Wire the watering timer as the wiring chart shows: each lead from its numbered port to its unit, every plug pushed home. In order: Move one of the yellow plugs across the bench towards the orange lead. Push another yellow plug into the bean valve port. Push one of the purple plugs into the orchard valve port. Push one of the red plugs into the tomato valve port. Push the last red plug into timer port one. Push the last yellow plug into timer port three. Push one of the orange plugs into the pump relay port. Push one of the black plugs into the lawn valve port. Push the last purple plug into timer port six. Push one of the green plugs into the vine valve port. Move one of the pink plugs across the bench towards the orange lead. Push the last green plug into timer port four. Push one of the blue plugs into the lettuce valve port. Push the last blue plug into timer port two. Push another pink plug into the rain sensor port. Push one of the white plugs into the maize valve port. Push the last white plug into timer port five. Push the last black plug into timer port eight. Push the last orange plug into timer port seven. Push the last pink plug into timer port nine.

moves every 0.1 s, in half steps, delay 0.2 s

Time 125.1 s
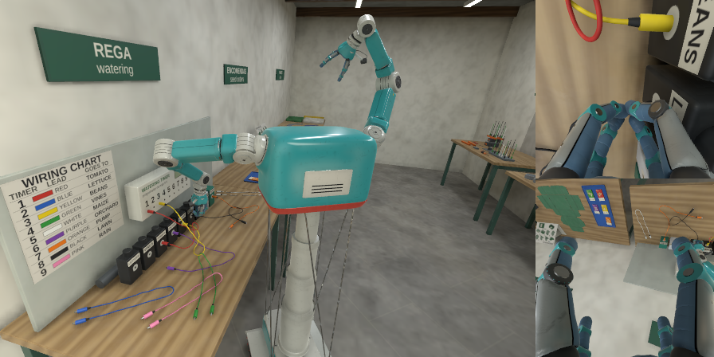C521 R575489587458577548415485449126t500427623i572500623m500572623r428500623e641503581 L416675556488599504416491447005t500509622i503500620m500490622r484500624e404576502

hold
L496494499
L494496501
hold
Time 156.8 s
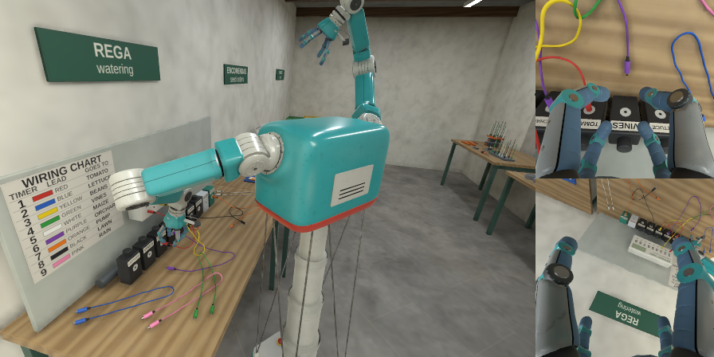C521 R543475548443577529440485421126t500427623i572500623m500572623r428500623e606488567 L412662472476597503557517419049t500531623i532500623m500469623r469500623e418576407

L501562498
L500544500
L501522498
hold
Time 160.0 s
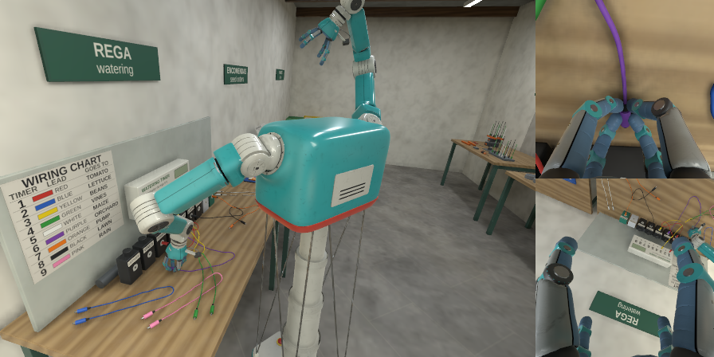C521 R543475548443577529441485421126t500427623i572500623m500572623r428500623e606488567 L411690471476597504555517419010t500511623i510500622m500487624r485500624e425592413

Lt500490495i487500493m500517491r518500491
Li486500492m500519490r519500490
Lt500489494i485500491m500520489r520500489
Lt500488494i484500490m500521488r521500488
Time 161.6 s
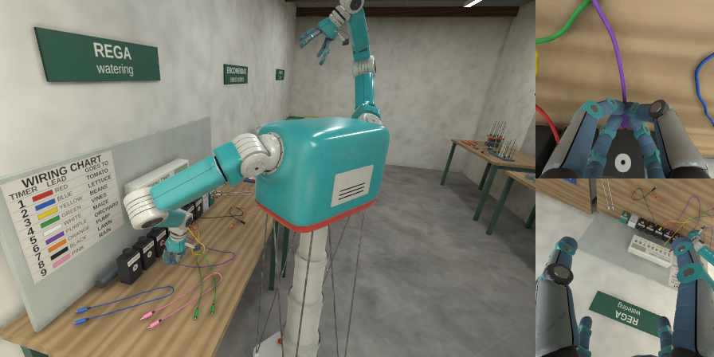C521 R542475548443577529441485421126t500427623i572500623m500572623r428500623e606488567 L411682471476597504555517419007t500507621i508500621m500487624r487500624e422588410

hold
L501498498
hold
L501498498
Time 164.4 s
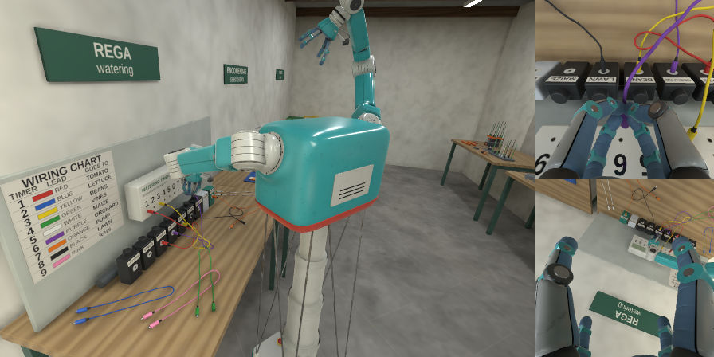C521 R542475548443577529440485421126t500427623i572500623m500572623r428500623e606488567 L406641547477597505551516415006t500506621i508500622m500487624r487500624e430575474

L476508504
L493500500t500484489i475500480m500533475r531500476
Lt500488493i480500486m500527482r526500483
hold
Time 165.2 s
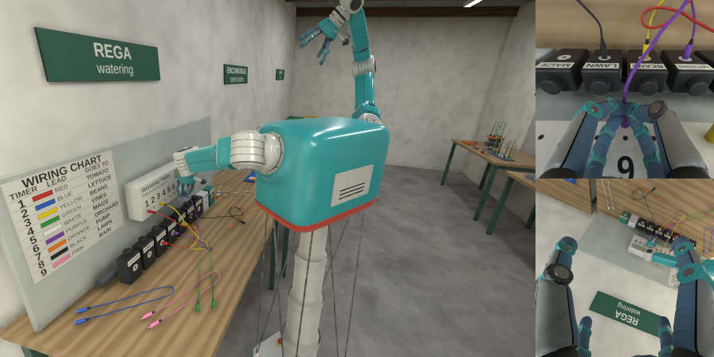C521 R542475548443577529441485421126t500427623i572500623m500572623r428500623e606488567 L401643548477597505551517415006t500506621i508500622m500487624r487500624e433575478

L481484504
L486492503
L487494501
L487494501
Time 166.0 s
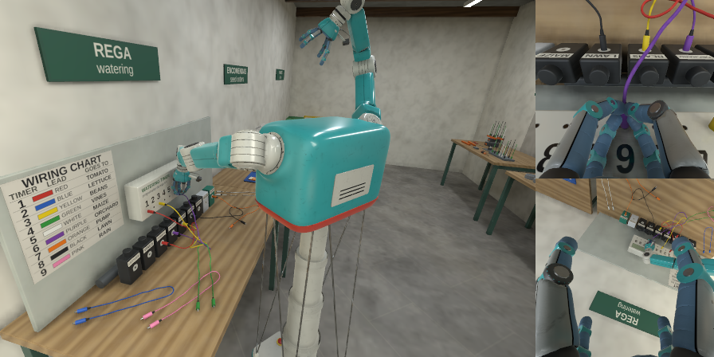C521 R543474548443577529441485421126t500427623i572500623m500572623r428500623e606488567 L396641549480598505551514415006t500506621i508500622m500487624r487500624e438572484

L482496502
hold
L491496499
L498496499
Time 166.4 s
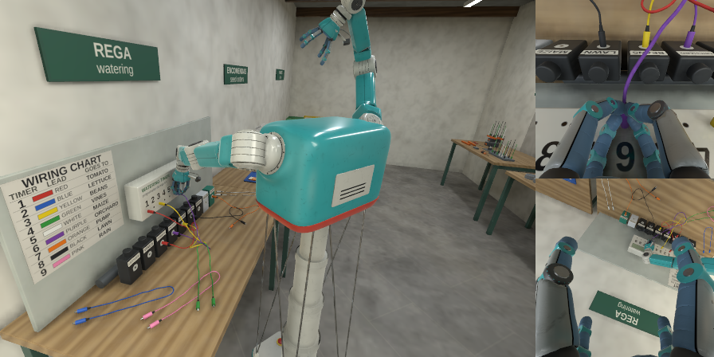C521 R543474547442577529441485421126t500427623i572500623m500572623r428500623e606488567 L395641549479598505551515415006t500506621i508500622m500487624r487500624e441571487

L502496497
L504496498
hold
Lt500483487i473500478m500535473r533500474
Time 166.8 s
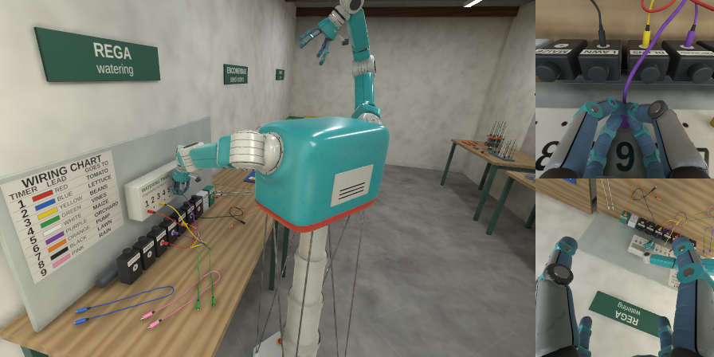C521 R542475548443577529441485421126t500427623i572500623m500572623r428500623e606488567 L395641549478598505551515415006t500506621i508500622m500487624r487500624e437573483

Lt500483488
Lt500482486i472500476m500536471r534500472
Lt500482487
Lt500488491i479500483m500529479r528500480
Lt500504498i497500495m500509492r508500492
Lt500518502i515500501m500490498r490500499
Lt500520503i520500502m500486499r486500499
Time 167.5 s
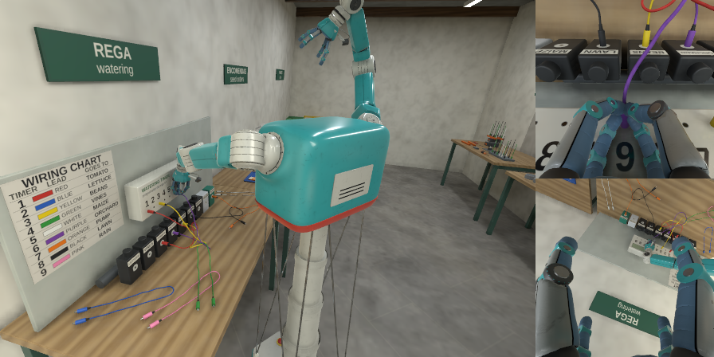C521 R542475548443577529441485421126t500427623i572500623m500572623r428500623e606488567 L395641549478597505551516415007t500507620i508500621m500487624r487500624e437573483

Lt500521504i521500504m500484501r485500501
Lt500508502i511500502m500485501r488500501
Lt500502500i504500500m500489500r492500500
Lm500491500r494500500
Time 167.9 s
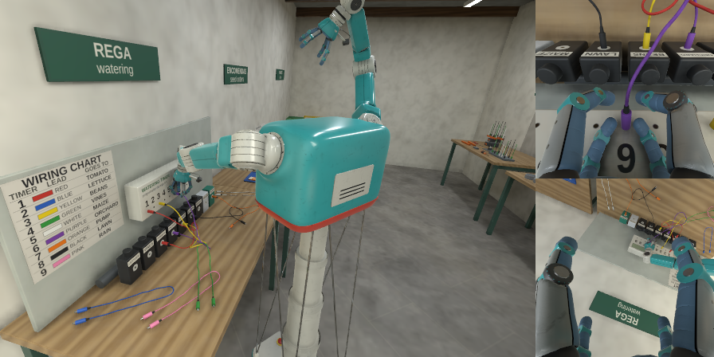C521 R543475548443577529441485421126t500427623i572500623m500572623r428500623e606488567 L396641549478597505550516415041t500529623i527500623m500474623r473500623e437573483

L492494497i499500500
L495490497m500494501r497500501
L504480493r499500500
L518468488m500497501
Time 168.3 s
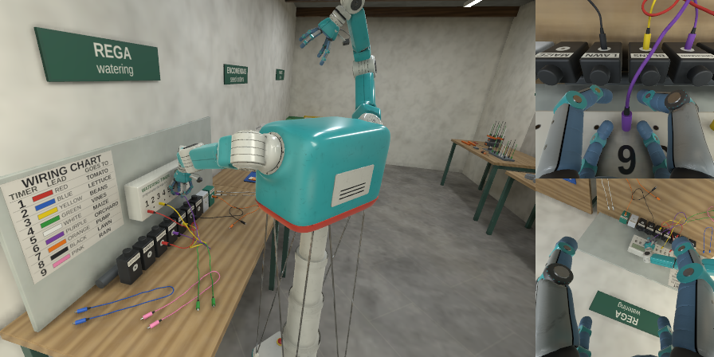C521 R543475548443577529441485421126t500427623i572500623m500572623r428500623e606488567 L397641549478597505550516415045t500528623i527500623m500470623r469500623e436573482

L536458474m500501500r503500500
L547450457m500505500r504500500e444488432
L551458433501496498500m500506500
L553474408501488496500
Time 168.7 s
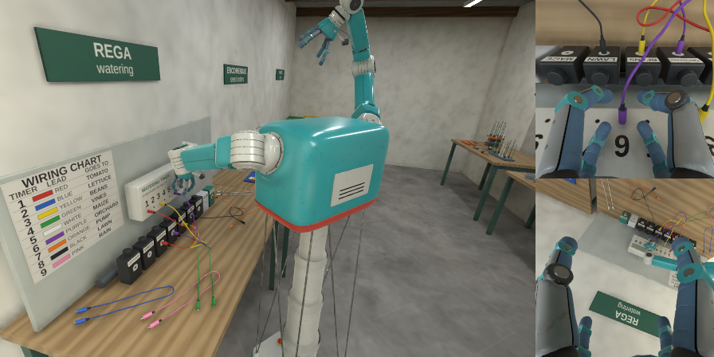C521 R542475548443577528441485421126t500427623i572500623m500572623r428500623e606488567 L403633544478597505550516415046t500528623i527500623m500468623r471500623e427572471

L549496396502478494500
L544514397500466493500
L542526403500458493500
L539534408501454491500
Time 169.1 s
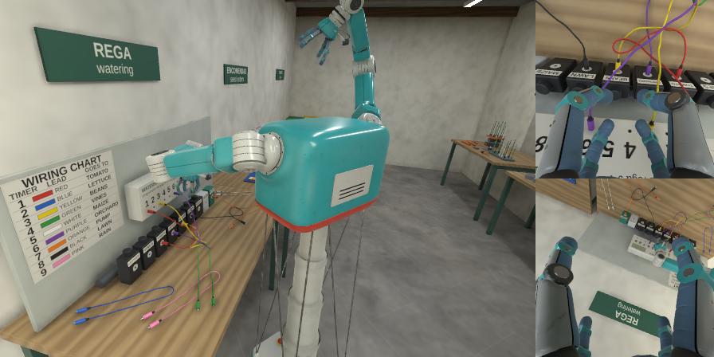C521 R542475548443577529441485421126t500427623i572500623m500572623r428500623e606488567 L414632524480598503563516424042t500528623i527500623m500473623r473500623e418574451

L535540413501450491500
L532542415500448493500e500522438
L529542419499448494500
L528544418499448494500
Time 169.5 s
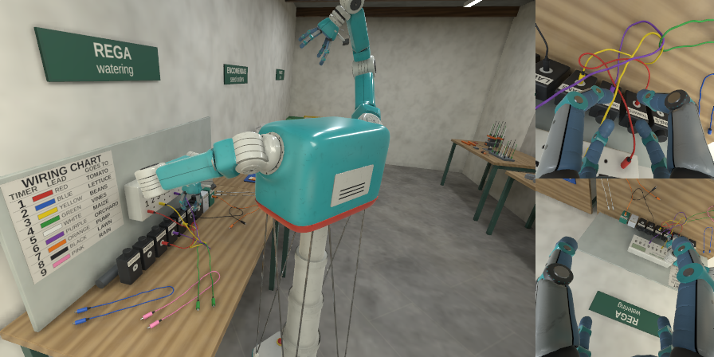C521 R542474548443577529441485421126t500427623i572500623m500572623r428500623e606488567 L422642503485599497589512456041t500528623i527500623m500473623r473500623e417580436

L527546419497446493500
L523546422496446495500
L522544423498446496500
L522544423497444498500
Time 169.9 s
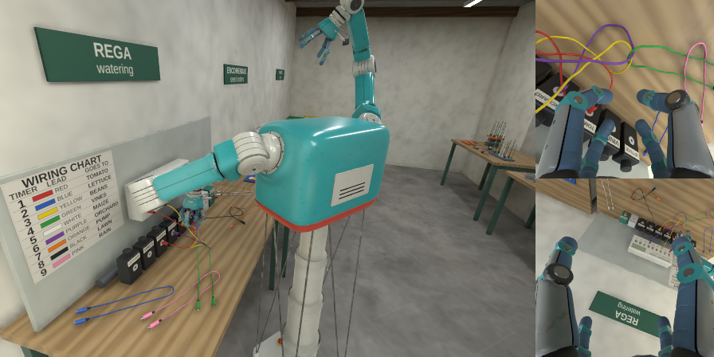C521 R542475548443577529441485421126t500427623i572500623m500572623r428500623e606488567 L428651488490599492599509489041t500528623i527500623m500473623r473500623e419585423

L523542422496444499500
L521542421494444498500
L521542421494446498500e517508444
L520540418493446500500
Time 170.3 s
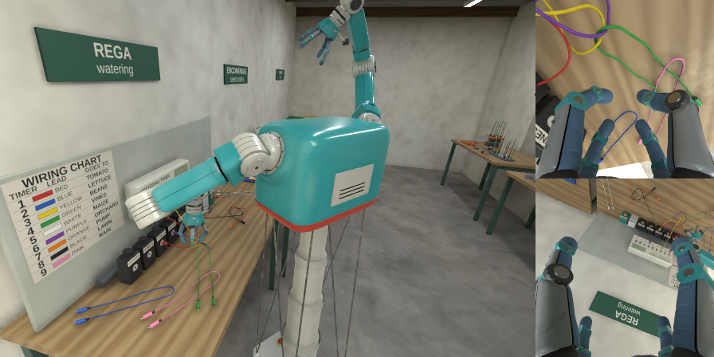C521 R543475548443577529441485421126t500427623i572500623m500572623r428500623e606488567 L432661471496599486595508530041t500528623i527500623m500473623r473500623e424589410

L523536414492448502500
L525534414493448503500
L527530412492452504500
L529526412491458503500
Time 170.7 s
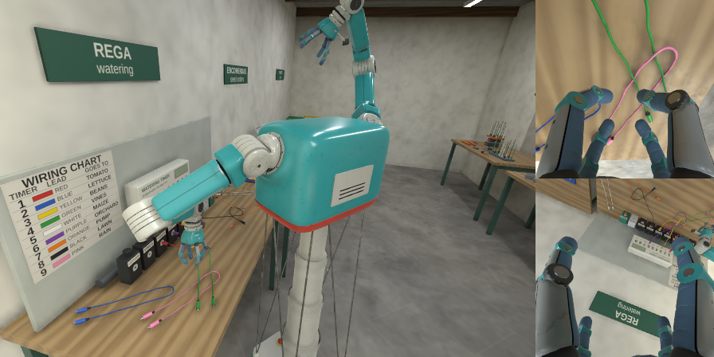C521 R542475548443577529441485421126t500427623i572500623m500572623r428500623e606488567 L438671451502598480573512567041t500528623i527500623m500473623r473500623e429590397

L529524419493466503500
L527522429496474502500
L522520445497484501500e513488470
L515520462
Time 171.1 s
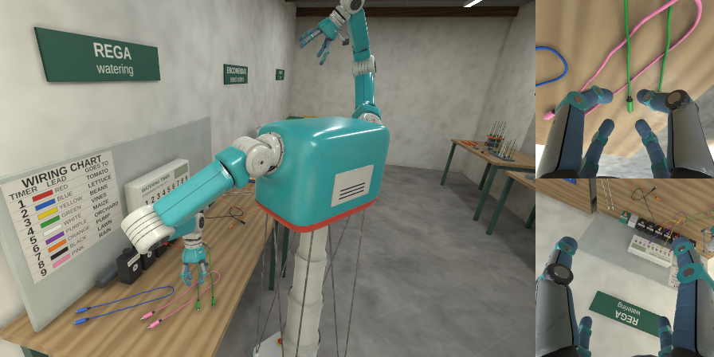C521 R543475548443577529441485421126t500427623i572500623m500572623r428500623e606488567 L445676434506597477555516582041t500528623i527500623m500473623r473500623e434589386

L509514479500498500500
L504506491
hold
hold
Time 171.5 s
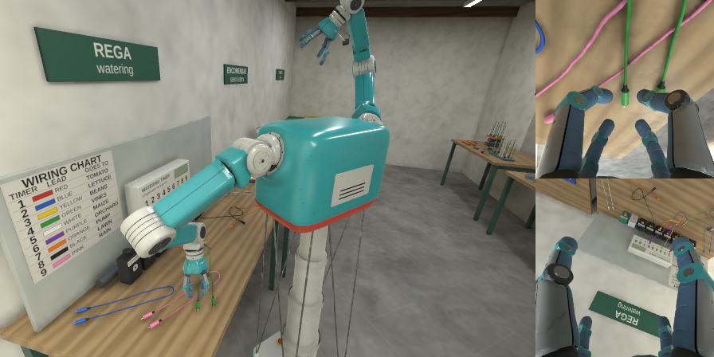C521 R542475548443577529441485421126t500427623i572500623m500572623r428500623e606488567 L446679430506597477554517583041t500528623i527500623m500473623r473500623e436588383

Li499500500m500501500
L501508498499500502500t500496500i495500500m500505500r504500500
L503526495
L506536494499502502500t500496500i495500500m500506500r505500500
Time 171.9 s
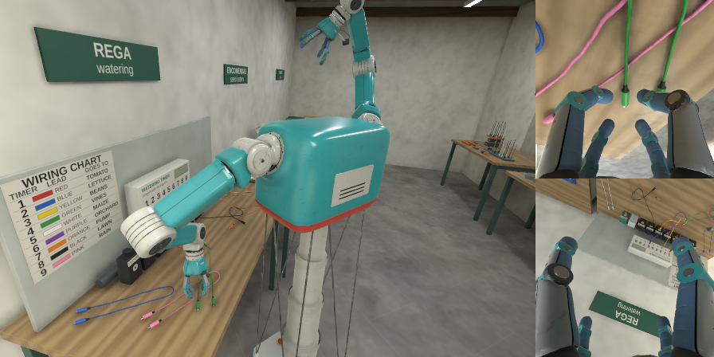C521 R543475548443577529441485421126t500427623i572500623m500572623r428500623e606488567 L446680430506597476554517583040t500527623i526500623m500474623r473500623e436588383

L503534495t500496500i494500500m500506500r505500500
L501526498t500496500i495500500m500506500r505500500
L500516500t500496500i494500500m500506500r505500500
L502508501t500496500i494500499m500506499r505500500
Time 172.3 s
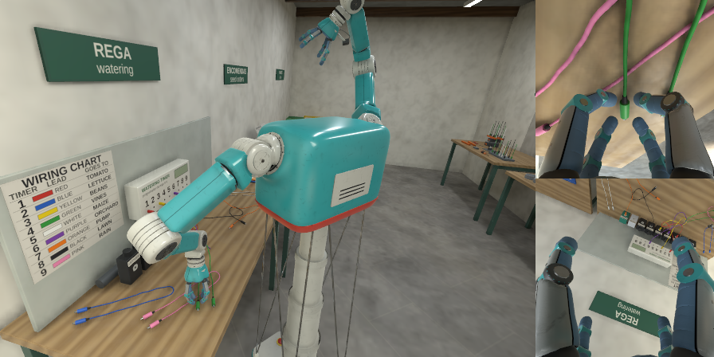C521 R543475548443577529441485421126t500427623i572500623m500572623r428500623e606488567 L447688429505597476554518582027t500521623i520500623m500481624r479500623e438593384

L501504498t500496500i494500499m500506499r505500500
L501502498t500496500i495500500m500506500r505500500
Lt500496500i496500500r505500500
L501502498t500496501i496500500m500499500r500500499
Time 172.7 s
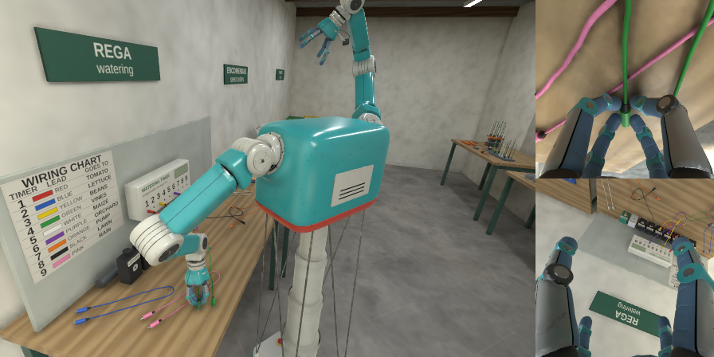C521 R543475548443577529441485421126t500427623i572500623m500572623r428500623e606488567 L447689429505597476554518582016t500516623i513500623m500487623r484500623e439594385

Lt500496500i495500500r500500499
Li499500500
L499504497t500495497i490500495m500513495r512500495
Lt500494497i489500494m500514494r513500495
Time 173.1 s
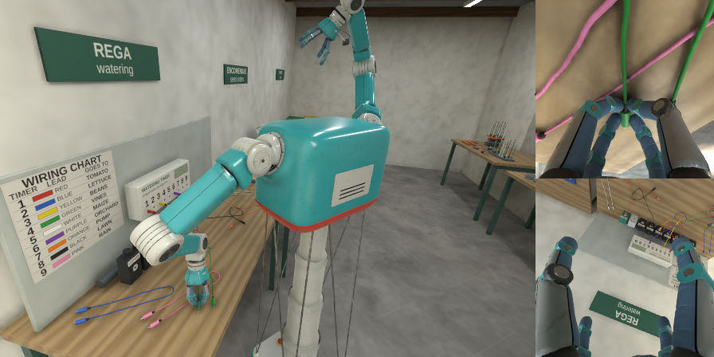C521 R543475548443577529441485421126t500427623i572500623m500572623r428500623e606488567 L447689430505597476554518582013t500512623i510500624m500486623r484500623e439595385

Lt500494496i488500493m500515493r514500494
Lt500493496i488500493m500515492r515500493
Lt500492496i487500492m500517491r516500492
Lt500492495i486500491r518500491
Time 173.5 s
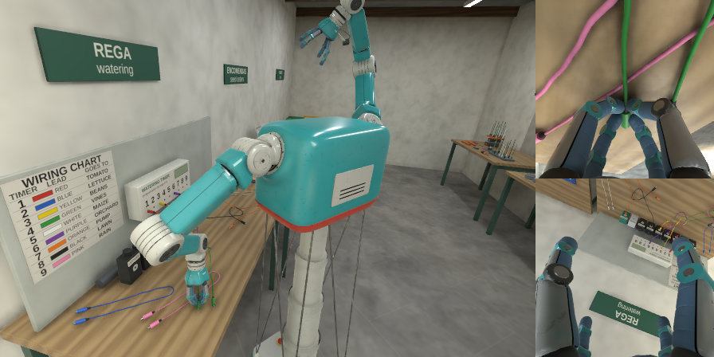C521 R543475548443577529441485421126t500427623i572500623m500572623r428500623e606488567 L447690429505597476554518582011t500512622i509500622m500488623r485500623e439595385

Lt500491495i485500491m500519490r519500490
Lt500490494i484500490m500520488r520500489
Lt500489494i483500489m500521488r521500488
Li482500488m500522486r522500487
L498490499t500488493i481500487m500523485r524500486
L497470501t500487492i480500486m500524484r525500485
L485444512i479500485m500526483r526500484
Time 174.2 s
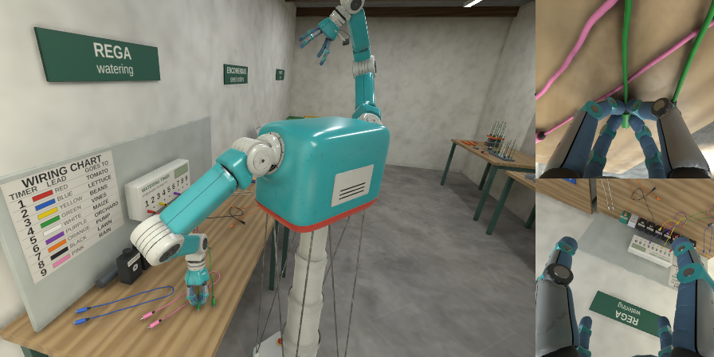C521 R543475548443577529441485421126t500427623i572500623m500572623r428500623e606488567 L447689429505597476554518582010t500511622i508500622m500488623r485500623e439594385

L471426526t500485491i478500485m500527482r527500483
L460422543503512499500i479500485m500528481r528500482
L453430550505532496500i478500484m500529480r529500481
L454442549508548496500t500486491i477500482m500530478r530500479
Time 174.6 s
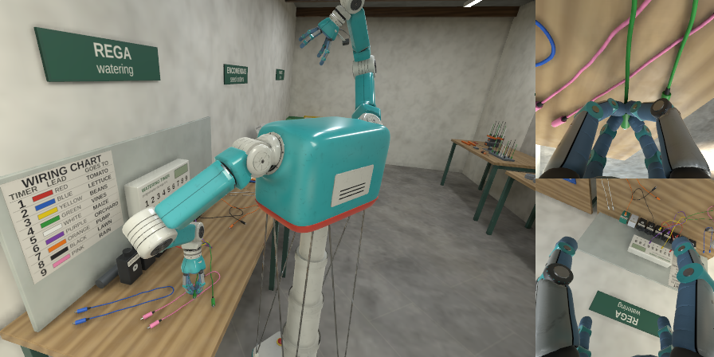C521 R543474548443577529441485421126t500427623i572500623m500572623r428500623e606488567 L440674436503597477560516579007t500508620i507500621m500488624r485500624e434588385

L462452544511560495500i476500481m500530477r531500478
L469460537511568498500t500485490i475500480m500531476r532500477
L474464533510570499500t500484489i474500479m500532475r533500476
L476468530507570500500t500483488i473500477m500533473r534500474e478468515
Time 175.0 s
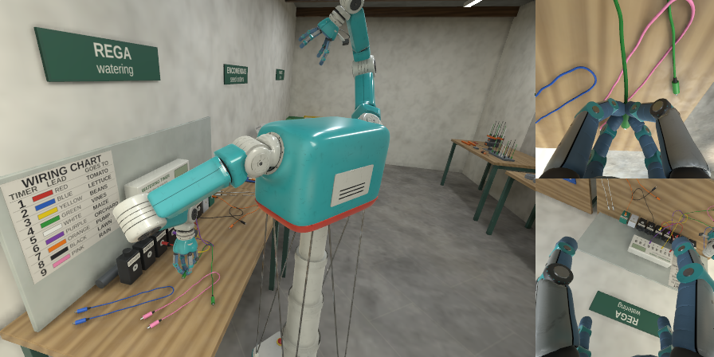C521 R542475548443577529441485421126t500427623i572500623m500572623r428500623e606488567 L432666445498598483586511551007t500508620i507500621m500488624r485500624e427581390

L476470530507570500500
L474470528506568502500
L477470528505568503500
L477472528502570504500
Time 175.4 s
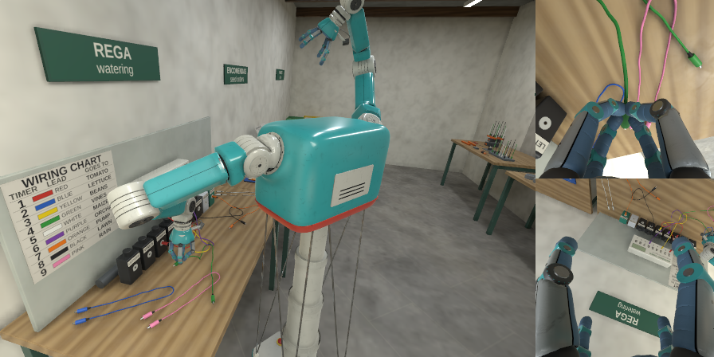C521 R542475548443577529441485421126t500427623i572500623m500572623r428500623e606488567 L426659452490599491599510496007t500508620i507500621m500488624r485500624e423574393

L474476528501570506500
L473482530500570507500
L473488530499570509500
L468502534500568512500
